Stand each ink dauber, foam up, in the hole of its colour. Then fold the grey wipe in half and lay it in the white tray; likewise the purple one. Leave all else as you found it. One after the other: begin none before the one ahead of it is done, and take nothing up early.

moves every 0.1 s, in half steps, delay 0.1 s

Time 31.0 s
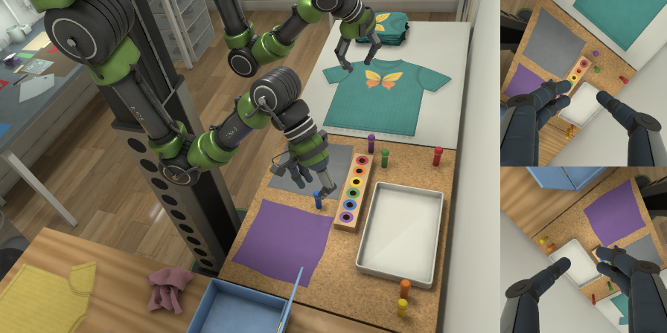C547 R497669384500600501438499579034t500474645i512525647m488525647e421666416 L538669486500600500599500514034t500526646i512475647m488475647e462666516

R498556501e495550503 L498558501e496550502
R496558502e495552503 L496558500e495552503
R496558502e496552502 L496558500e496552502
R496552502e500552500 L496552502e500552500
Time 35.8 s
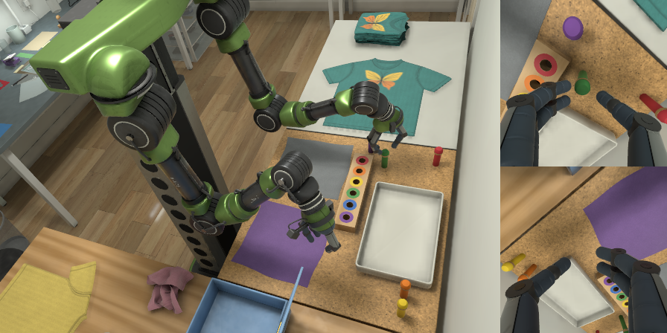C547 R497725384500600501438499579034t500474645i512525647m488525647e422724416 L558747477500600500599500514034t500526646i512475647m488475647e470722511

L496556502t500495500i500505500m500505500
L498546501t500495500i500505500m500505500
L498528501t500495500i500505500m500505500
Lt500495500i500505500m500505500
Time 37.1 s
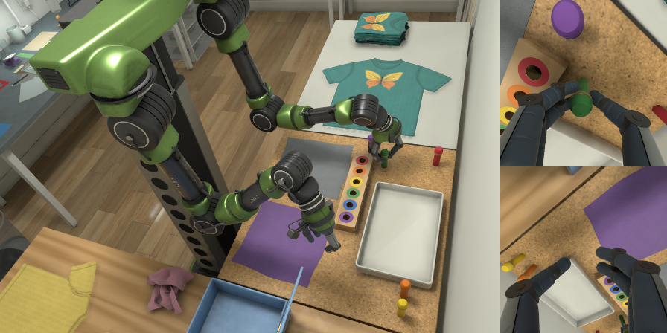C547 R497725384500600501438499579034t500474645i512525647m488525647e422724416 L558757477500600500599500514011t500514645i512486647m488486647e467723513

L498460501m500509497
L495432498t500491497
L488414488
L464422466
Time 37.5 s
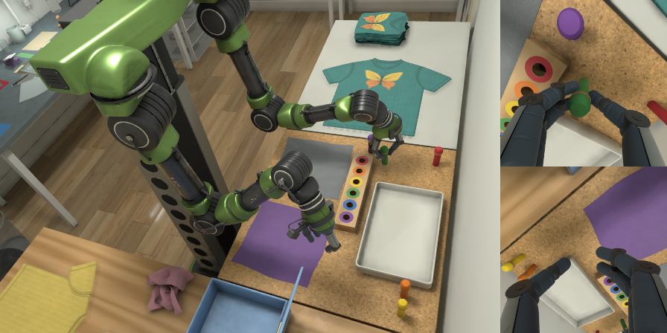C547 R497725384500600501438499579034t500474645i512525647m488525647e422724416 L558750477500600500599500514010t500513645i512486647m488487647e469723512

L440446442
L419474423
L412488417
L410496416
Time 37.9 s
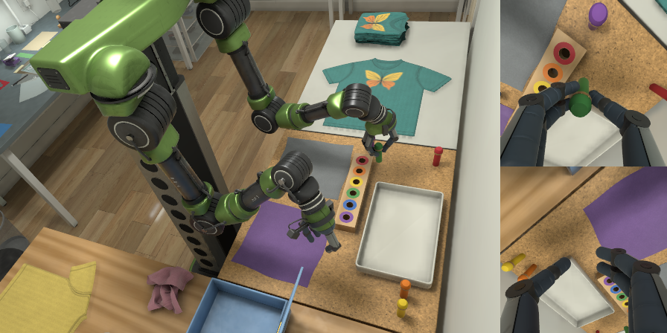C547 R497725384500600501438499579034t500474645i512525647m488525647e422724416 L550741468500600500599500514010t500514645i512486647m488487646e468723510

L412500416
L416506420
L425514429
L447524452
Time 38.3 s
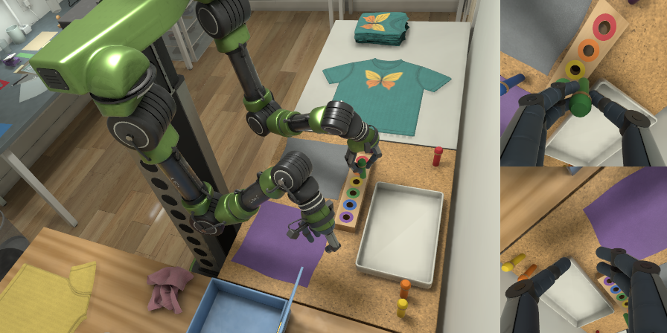C547 R497725384500600501438499579034t500474645i512525647m488525647e422724416 L534741453500600500599500514010t500514645i512486647m488487646e464723508

L469532472
L489526490
hold
L498502501
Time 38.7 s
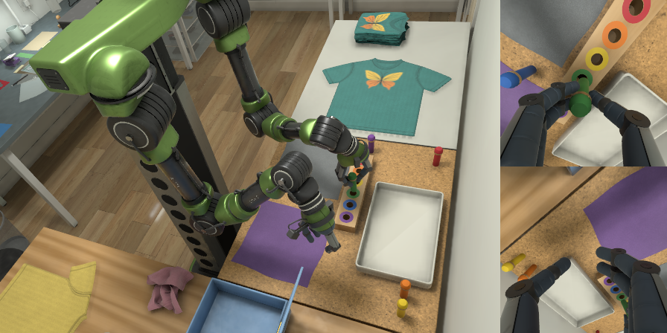C547 R497725384500600501438499579034t500474645i512525647m488525647e422724416 L527746447500600500599500514010t500514645i512486647m488487646e461723507

hold
hold
L498506501
L496514502
L496522502
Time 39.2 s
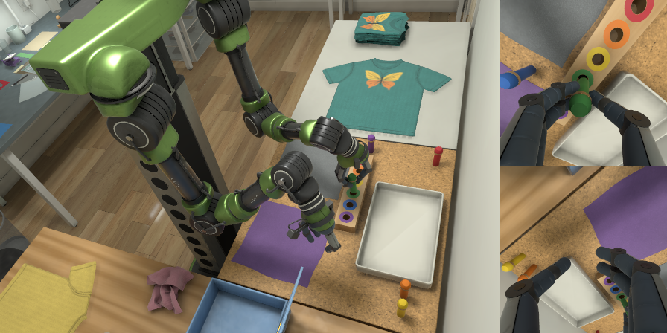C547 R497725384500600501438499579034t500474645i512525647m488525647e422724416 L527747447500600500599500514010t500514645i512486647m488487646e461723508

L496524502
L498528501
L501528502t500493498i500507498m500506498
L503528501t500498499i500502499m500502499
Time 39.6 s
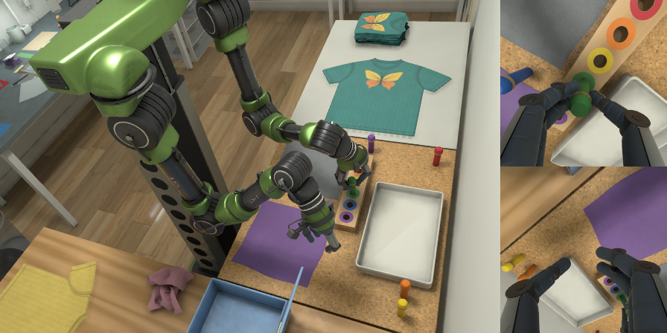C547 R497725384500600501438499579034t500474645i512525647m488525647e422724416 L527751447500600500599500514010t500514645i512486647m488487646e460724509

L503526501t500501500i500499500m500499500
Lt500502500i500498500m500498500
L498508501t500503500i500497500m500497500
Lt500504500i500496500m500496500
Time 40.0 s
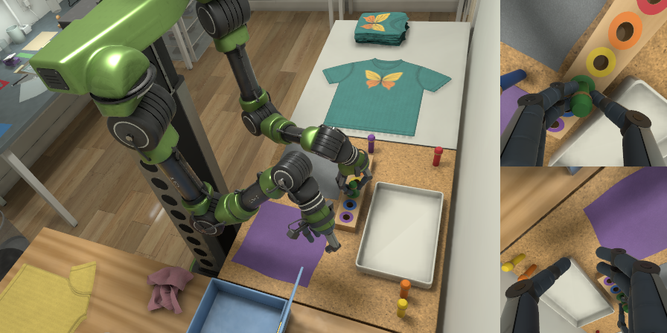C547 R497725384500600501438499579034t500474645i512525647m488525647e422724416 L528755447500600500599500514013t500516645i512485647m488485647e460724510

Lt500510500i500490500m500490500
hold
Lt500506500i500494500
hold
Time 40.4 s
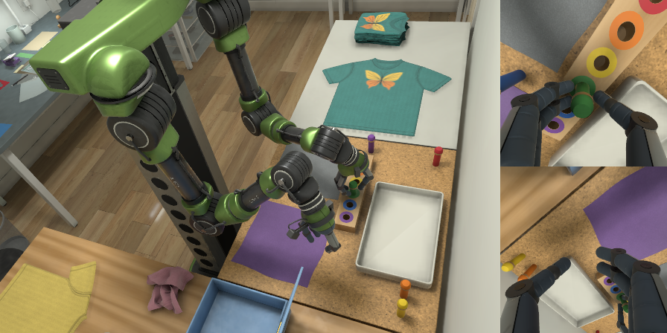C547 R497725384500600501438499579034t500474645i512525647m488525647e422724416 L528756447500600500599500514029t500524645i512477647m488478647e460724510

L499484503
L499464503
L504432503
L511406504
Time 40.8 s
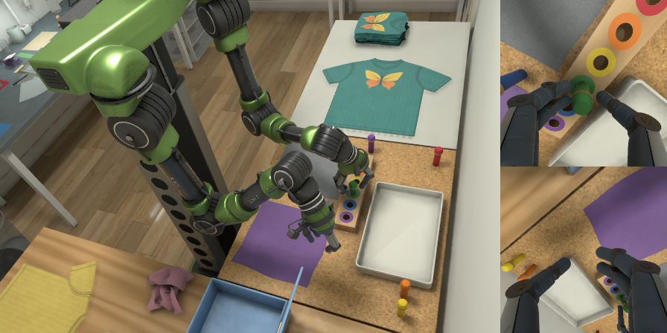C547 R497725384500600501438499579034t500474645i512525647m488525647e422724416 L528752447500600500599500514033t500526645i512475647m488475647e460723509

L537410513
L575438527500496500500
L607472540500492500500
L625492545500490500500
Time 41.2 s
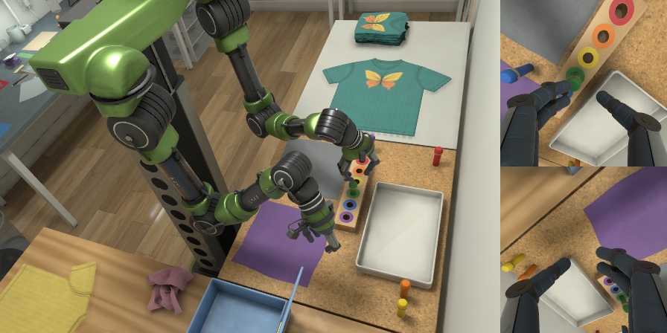C547 R497725384500600501438499579034t500474645i512525647m488525647e422724416 L536739449500600500599500515033t500526645i512475647m488475647e468721503

L629500548500490500500
L629502548500490500500
L626502547499492498500
L626502547501492497500
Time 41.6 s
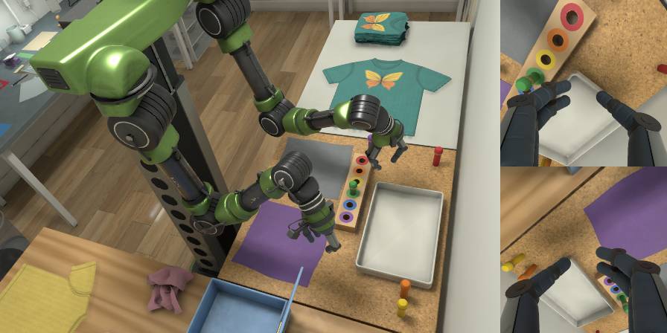C547 R497725384500600501438499579034t500474645i512525647m488525647e422724416 L559739457499600500598501521034t500526645i512475647m488475647e480718500

L626502547501492497500
L626502547501490497500
L625502545499490498500
L620504543499490498500
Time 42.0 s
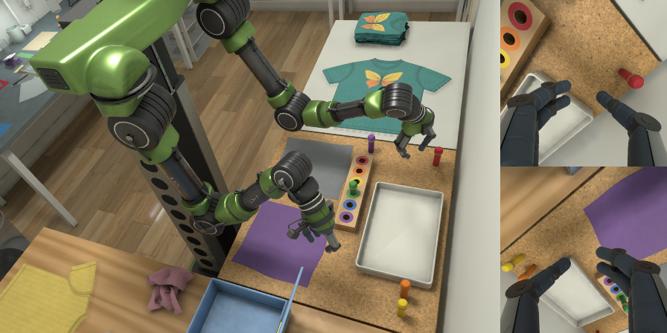C547 R497725384500600501438499579034t500474645i512525647m488525647e422724416 L578739464499600500597501526034t500526645i512475647m488475647e491713499

L598512535499492498500
L567522526
L535524514
hold
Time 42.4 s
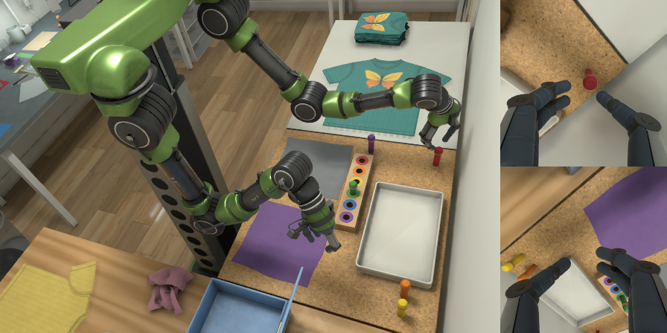C547 R497725384500600501438499579034t500474645i512525647m488525647e422724416 L597742471499600500595501531034t500526645i512475647m488475647e503706499

hold
hold
L498502501
L498514501
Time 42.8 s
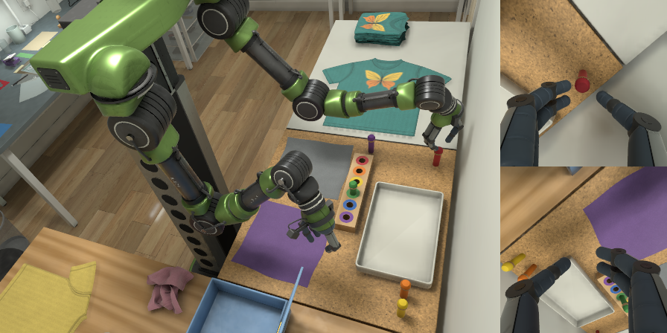C547 R497725384500600501438499579034t500474645i512525647m488525647e422724416 L599744472500600500595500531034t500526645i512475647m488475647e504705499

L498530501
L498548501
L498558501t500496500i500505500m500504500
L496556502t500495500i500506500m500505500
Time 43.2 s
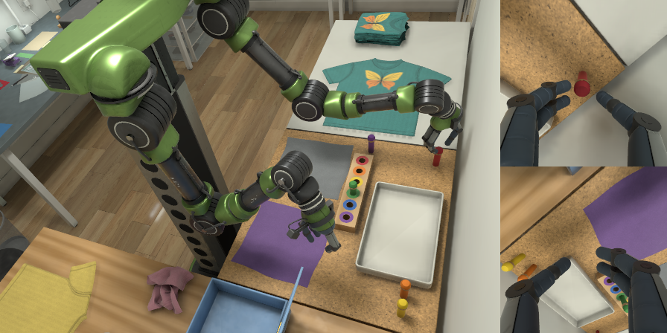C547 R497725384500600501438499579034t500474645i512525647m488525647e422724416 L599748472500600500595500531034t500526645i512475647m488475647e503706500

L496544502t500495500m500505500
L496526502t500495500i500506500m500505500
Lt500495500i500506500m500505500
L497502499t500495500i500506500m500505500
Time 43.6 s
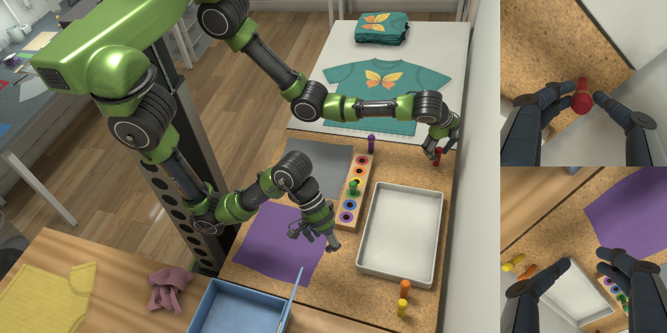C547 R497725384500600501438499579034t500474645i512525647m488525647e422724416 L598757472500600500595500531021t500520645i512482647m488481647e502707500

Lt500495500i500506500m500505500
Lt500495500i500506500m500505500
Lt500499500i500503500m500505500
Lt500497499i500503499m500502499
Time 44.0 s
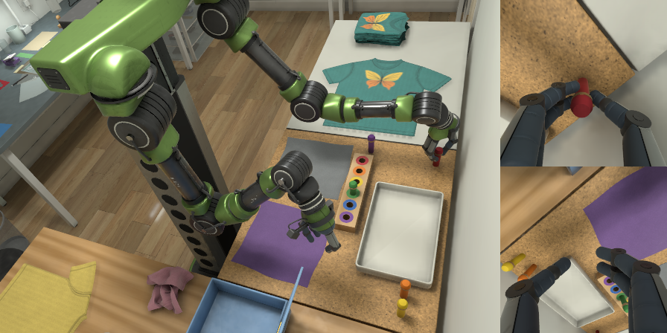C547 R497725384500600501438499579034t500474645i512525647m488525647e422724416 L598757472500600500595500531012t500516646i512487647m488485647e502707500

Lt500493497i500506497m500505498
Lt500489495i500508496m500507497
L498496501t500489495i500508496
L498478501t500489496i500508497m500509497
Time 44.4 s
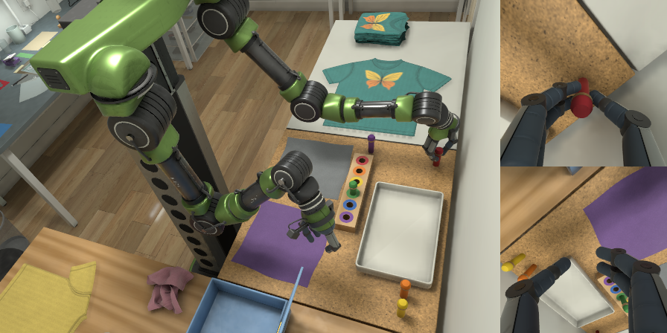C547 R497725384500600501438499579034t500474645i512525647m488525647e422724416 L598757472500600500595500531010t500515645i512488647m488486647e502707500

L496456502
L490426502i500509497
L478410504
L442422508
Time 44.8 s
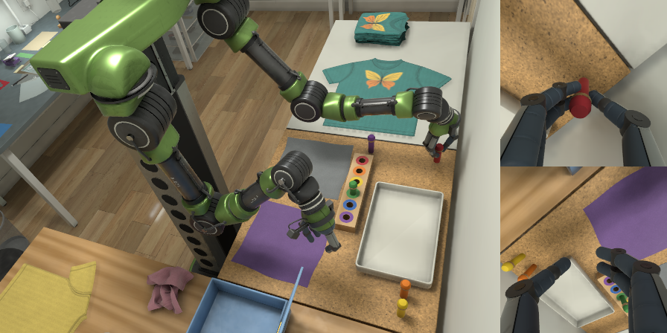C547 R497725384500600501438499579034t500474645i512525647m488525647e422724416 L598751472500600500595500531010t500514645i512488647m488486647e502706500

L407450513
L380478517
L372492518
L369498518
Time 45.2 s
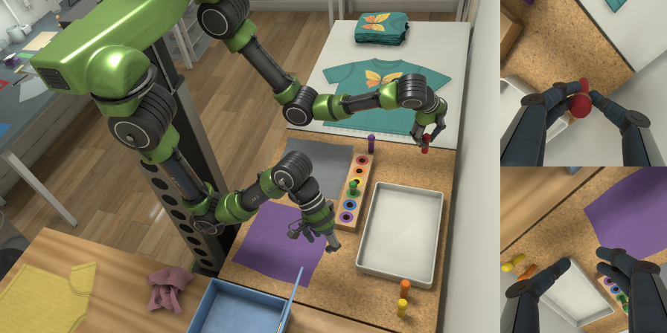C547 R497725384500600501438499579034t500474645i512525647m488525647e422724416 L585741473500600499595500531010t500514645i512488647m488486647e493712502

L369500518
L369500518
L370502519
L376506519
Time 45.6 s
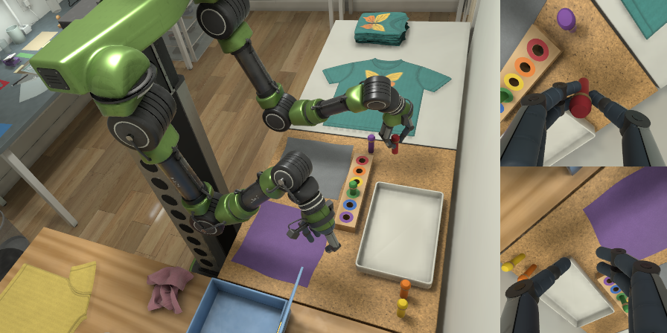C547 R497725384500600501438499579034t500474645i512525647m488525647e422724416 L560740477501600499595500531010t500514645i512488647m488486647e471722510

L388514515
L419526512
L452534507
L479526503
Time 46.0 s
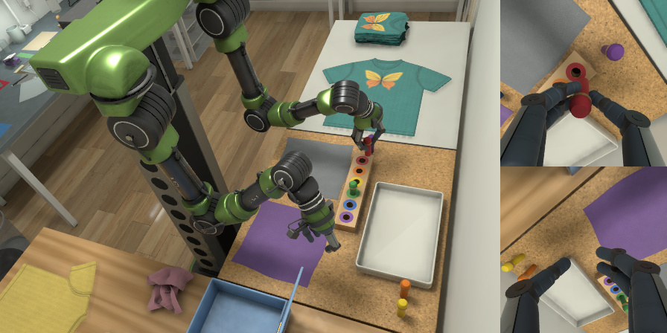C547 R497725384500600501438499579034t500474645i512525647m488525647e422724416 L542743479500600500595500531010t500514645i512488647m488486647e458724517

hold
hold
L498500501
hold
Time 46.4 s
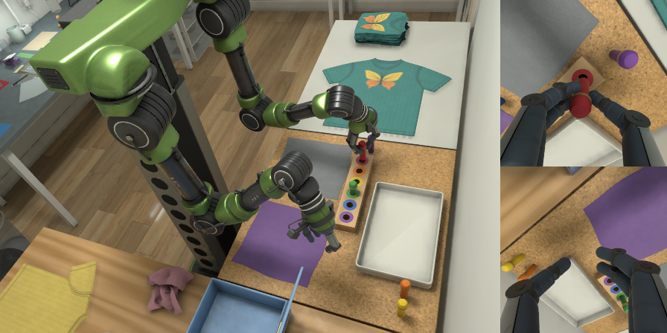C547 R497725384500600501438499579034t500474645i512525647m488525647e422724416 L540746479500600500595500531010t500514645i512488647m488486647e457725517

hold
L498506501t500491497m500510496
L496514500
L496522500
L496524502
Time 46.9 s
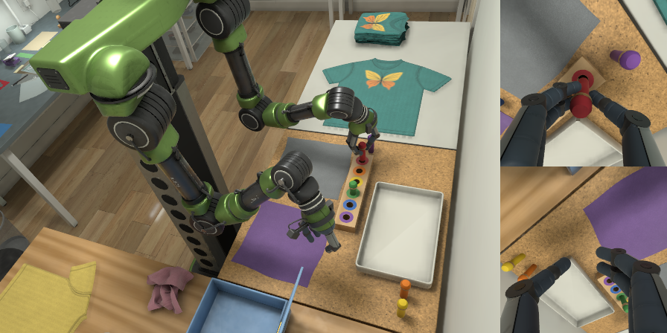C547 R497725384500600501438499579034t500474645i512525647m488525647e422724416 L540748479500600500595500531010t500514645i512489647m488486647e456725518

L499528503
L499530503t500492497i500506498m500507497
L499530503t500497499i500502499m500502499
L501526502t500501500i500499500m500499500
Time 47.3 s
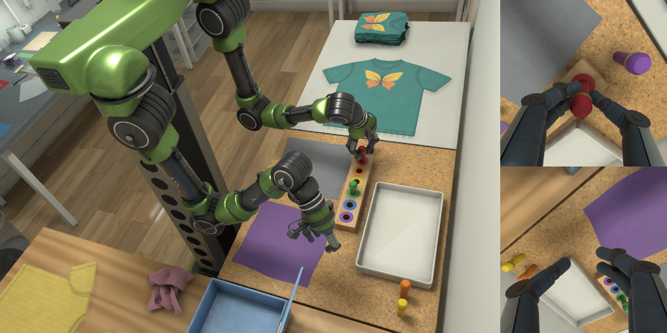C547 R497725384500600501438499579034t500474645i512525647m488525647e422724416 L540753480500600500595500531010t500514645i512488647m488486647e455725519

L501516502t500502500i500498500m500498500
Lt500504500i500497500m500497500
Lt500504500i500496500m500496500
Lt500510500i500487500m500490500
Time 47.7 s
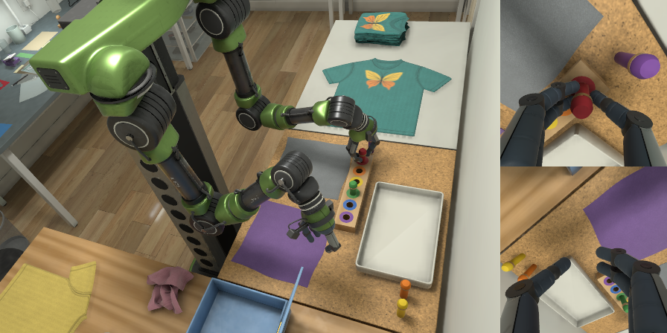C547 R497725384500600501438499579034t500474645i512525647m488525647e422724416 L541756480500600500595500531017t500518645i512485647m488483647e454725519

Lt500508500i500489500m500492500
Li500492500
hold
L498486501
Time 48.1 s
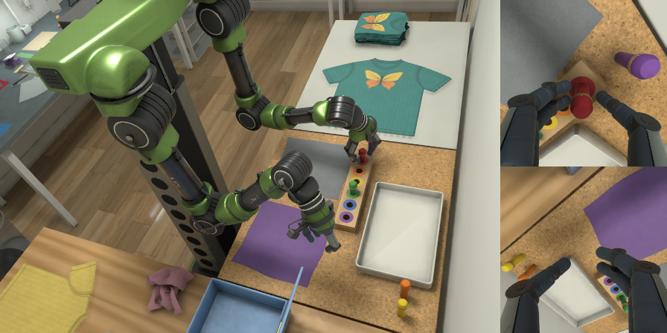C547 R497725384500600501438499579034t500474645i512525647m488525647e422724416 L541756480500600500595500531033t500526645i512475647m488475647e454725519

L498468501
L501440502
L502416504
L514418524502506499500
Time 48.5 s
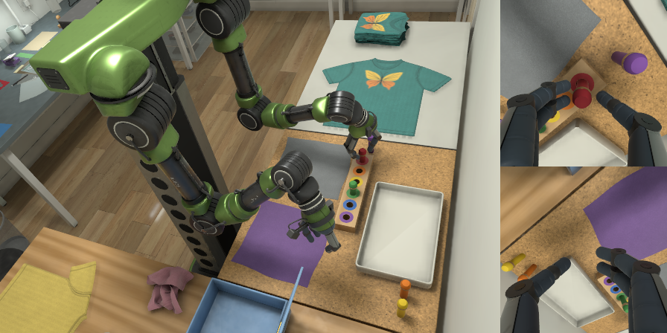C547 R497725384500600501438499579034t500474645i512525647m488525647e422724416 L541747480500600500595500531034t500526645i512475647m488475647e457725518

L530438550502514499500
L545470572502524499500
L549496576500528500500
L541516563500522500500
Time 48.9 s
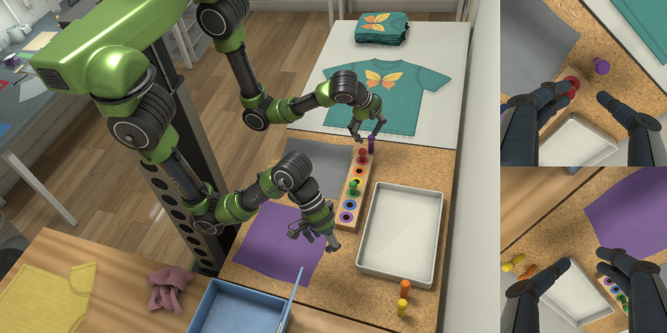C547 R497725384500600501438499579034t500474645i512525647m488525647e422724416 L547740490500600500598500519034t500526645i512475647m488475647e460724517

L527526543
L513522523
hold
L499504503
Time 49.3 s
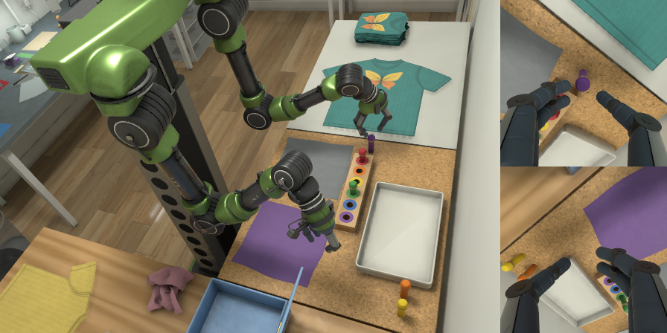C547 R497725384500600501438499579034t500474645i512525647m488525647e422724416 L551743496500600500599500514034t500526645i512475647m488475647e460724518

hold
hold
L498514501
L498530501
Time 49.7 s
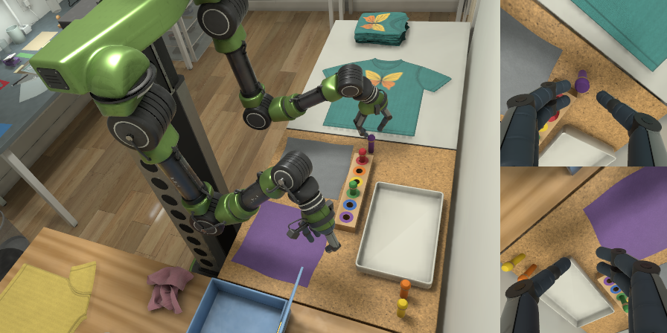C547 R497725384500600501438499579034t500474645i512525647m488525647e422724416 L551744496500600500599500514034t500526645i512475647m488475647e460724519

L496550502
L496558502t500496500i500505500m500505500
L498556501t500495500i500506500
L498546501499500498500i500506500m500505500
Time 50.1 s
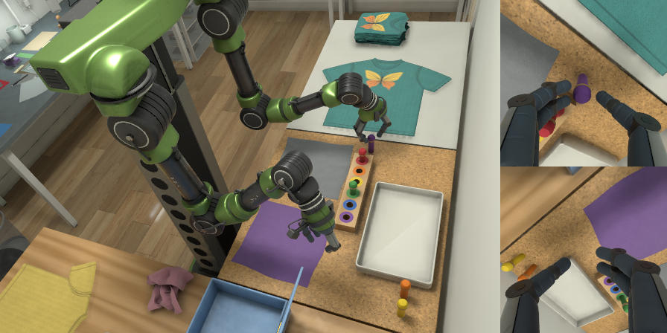C547 R497725384500600501438499579034t500474645i512525647m488525647e422724416 L551754496500600500599500514028t500523645i512478647m488478647e456725520

L498526501t500495500i500506500m500506500
L498512501t500495500i500506500m500506500
Lt500495500i500506500m500506500
Lt500495500i500506499m500506499
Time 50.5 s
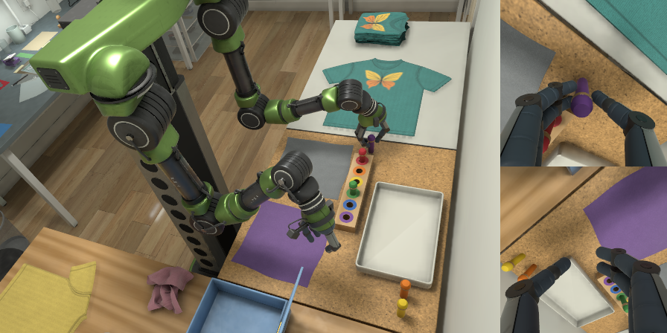C547 R497725384500600501438499579034t500474645i512525647m488525647e422724416 L551757496501600500599499514016t500518645i512484647m488484647e454725520

Lt500495500i500506499m500506499
Lt500501500i500506500m500501500
Lt500498499i500502499m500502499
Lt500493497i500504498m500505498
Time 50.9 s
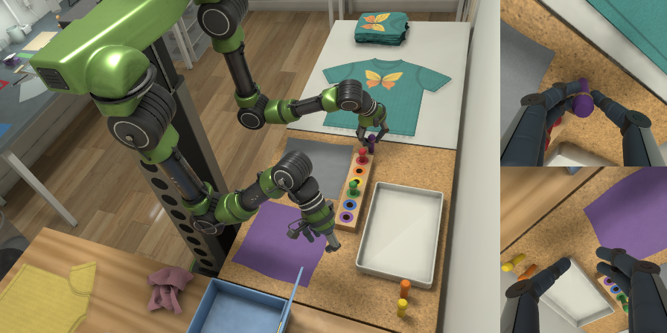C547 R497725384500600501438499579034t500474645i512525647m488525647e422724416 L551757496501600500599499514013t500517646i512489647m488486647e454725520

Lt500489496i500505497m500507497
L497496499t500491497i500504498m500505498
L497480499i500505498m500506498
L498456501
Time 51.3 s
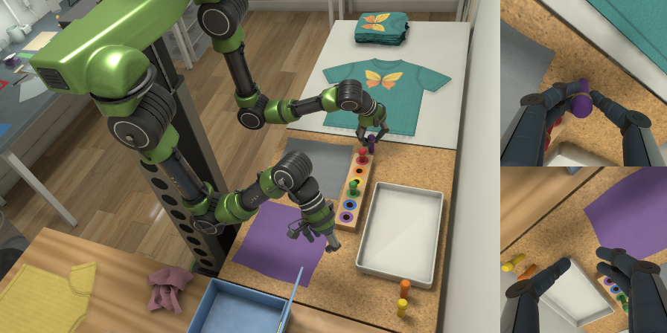C547 R497725384500600501438499579034t500474645i512525647m488525647e422724416 L551757496501600500599499514010t500515645i512488646m488486646e454725520

L500424500
L500400500i500506498m500507498
L496384491
L488386479
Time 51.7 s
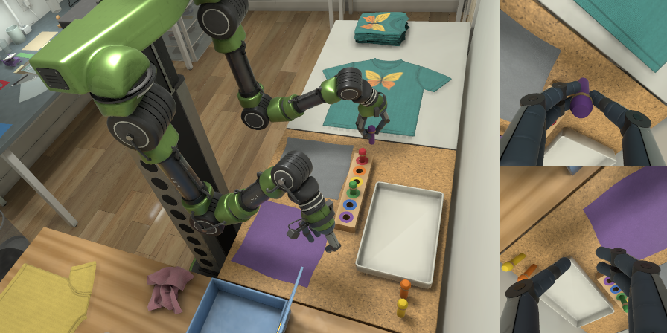C547 R497725384500600501438499579034t500474645i512525647m488525647e422724416 L551741495501600500599499514010t500515645i512488646m488486647e460724518

L473414448501504502500t500491497i500507498m500508497
L459448418501508502500t500490496i500508497m500509496
L449478396500508500500
L444492387500508500500
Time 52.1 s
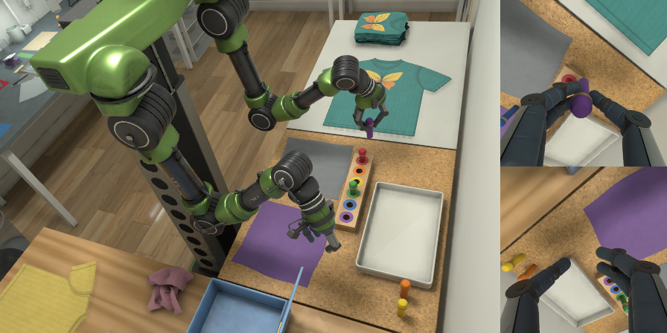C547 R497725384500600500438499579034t500474645i512525647m488525647e422724416 L545730483501600500599499511010t500514645i512488647m488486646e465724514

L445498384500508500500m500509497
L445500382498508501500
L445500384498508501500
L445498384498508501500
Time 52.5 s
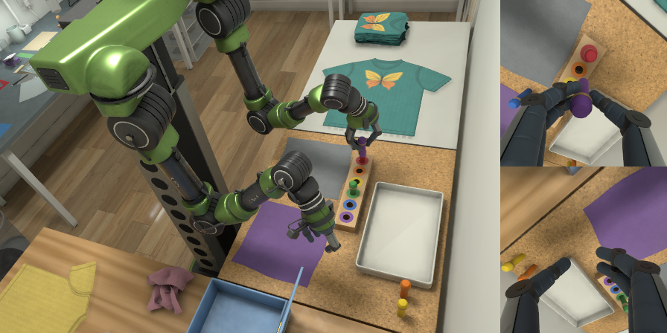C547 R497725384500600500438499579034t500474645i512525647m488525647e422724416 L536730463501600500600499506010t500514645i512488646m488486646e465723509

L445498384498510501500
L445498384498510501500
L444500385498508501500
L445502389500508500500
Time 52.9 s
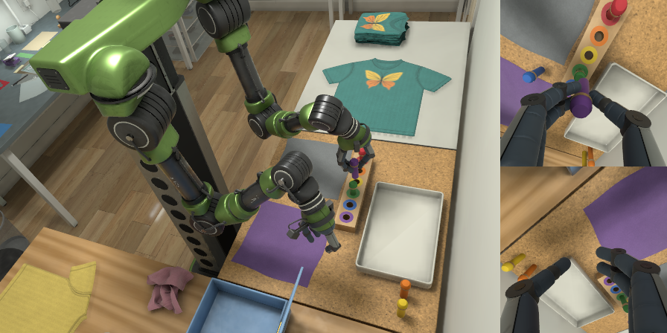C547 R497725384500600500438499579034t500474645i512525647m488525647e422724416 L528730445501600500600499501010t500514645i512488646m488486647e466722503

L450514398500508500500
L457530414
L471556443498504501500
L486572469
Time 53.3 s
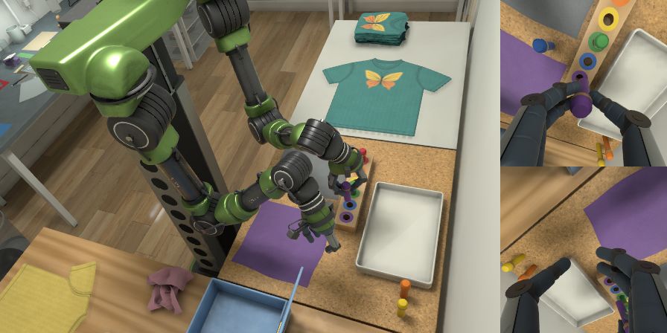C547 R497725384500600501438499579034t500474645i512525647m488525647e422724416 L519734426501600501600499497010t500514645i512488646m488486647e465719494

L493574490
L497558499
L499534503
L499514503
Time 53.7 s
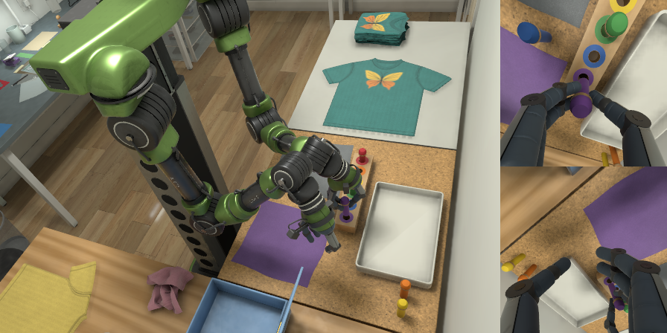C547 R497725384500600501438499579034t500474645i512525647m488525647e422724416 L518745425500600500600500497010t500514645i512488646m488486647e464720496

hold
hold
hold
L499506503
L499516503
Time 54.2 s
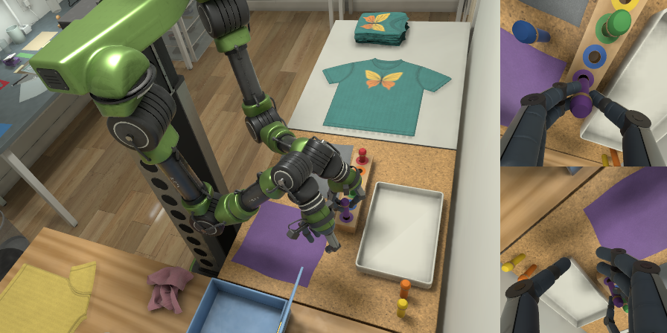C547 R497725384500600501438499579034t500474645i512525647m488525647e422724416 L518746425501600500600499497010t500514645i512488646m488486647e463721497

L499522503
L498524501
L499526503
L499530503t500494498i500506498m500507498
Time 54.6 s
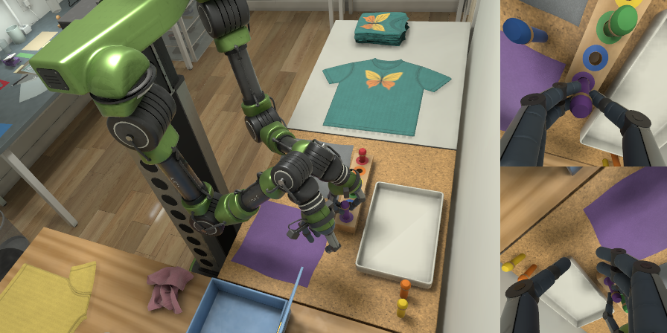C547 R497725384500600501438499579034t500474645i512525647m488525647e422724416 L518751425501600500600499497010t500514645i512488646m488486647e462721498

L501530502t500498499i500502499m500502499
L501524502t500501500i500499500m500499500
L501514502t500502500i500498500m500498500
Lt500503500i500497500m500497500
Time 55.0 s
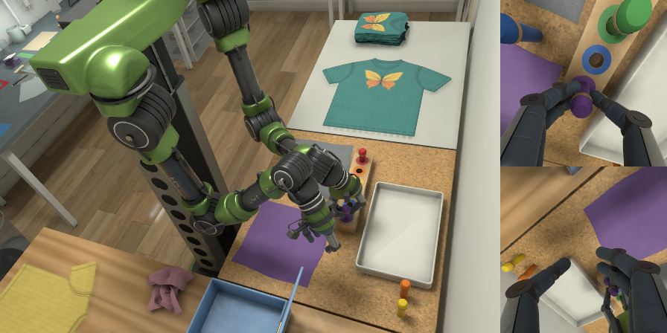C547 R497725384500600501438499579034t500474645i512525647m488525647e422724416 L519755425501600500600499497012t500516645i512487647m488485647e462721499

Lt500504500i500496500m500496500
Lt500510500i500487500m500490500
L498500501t500508500i500489500m500492500
Li500492500
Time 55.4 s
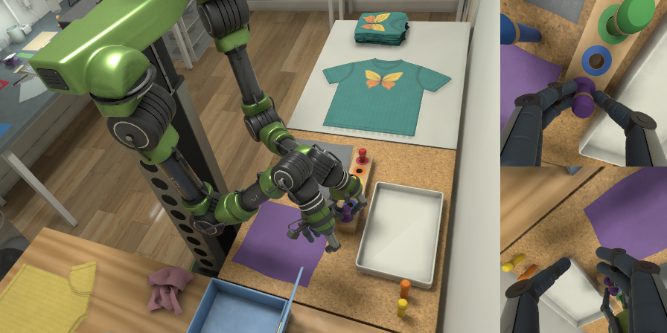C547 R497725384500600501438499579034t500474645i512525647m488525647e422724416 L519755425501600500600499497026t500523645i512480647m488479647e462722500

hold
R505502496 L499488503
R518506487 L499468503
R539512470500498500500 L500440504
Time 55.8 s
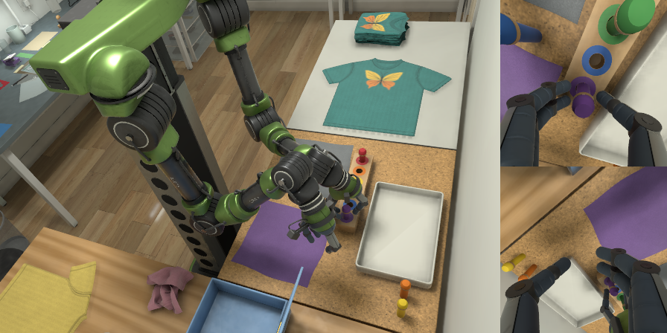C547 R498726383500600501438499579034t500474645i512525647m488525647e423724415 L519754425501600500600499497034t500526645i512475647m488475647e462722499

R563518455500496500500 L501410506
R578524441500494500500 L506406531500498500500
R588528434497494499500 L514422567500492500500
R592528432497494499500 L520450603501488502500
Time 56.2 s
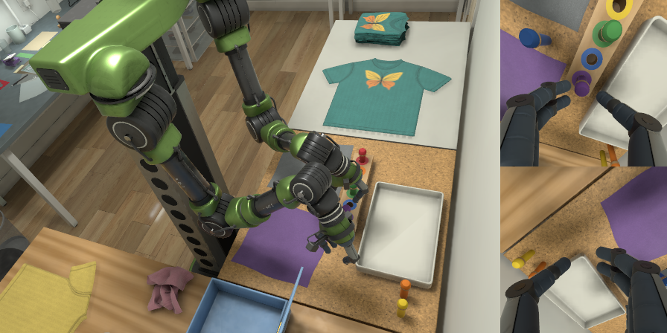C547 R511730374499600501436499577034t500474645i512525647m488525647e432722411 L520739430501600500600499498034t500526645i512475647m488475647e464721498

R592528432 L522468622501484502500
R592528432499496498500 L526476629500484500500
R594530432499494498500 L526482629502484499500
R590530433498494496500 L526482629502486499500
